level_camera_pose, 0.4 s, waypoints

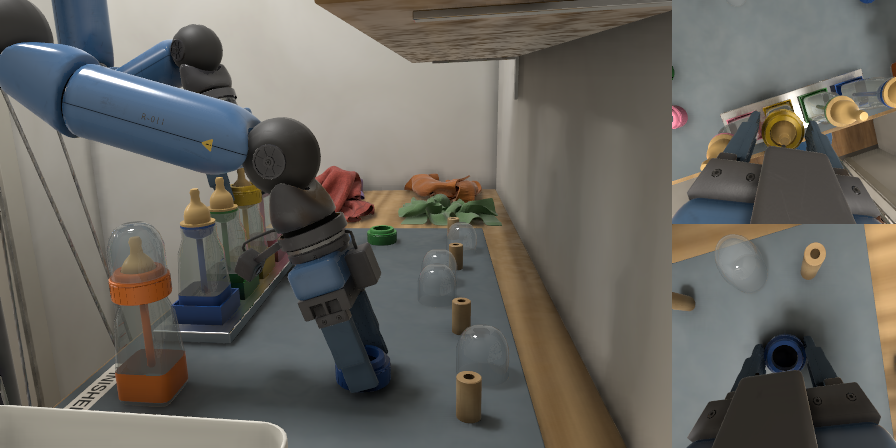R 19 275 525, 33 94 -8, -23 0 -97, 55. L -147 150 843, 27 94 -21, -62 0 -79, 66. Base. Camera 306, -1 24 97, 100 5 0
R505569381533594492477500403055 L463537461527594479438500421066 B500500500

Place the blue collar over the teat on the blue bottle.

R497553387534594493482500402051 L463530462527594479439500421066
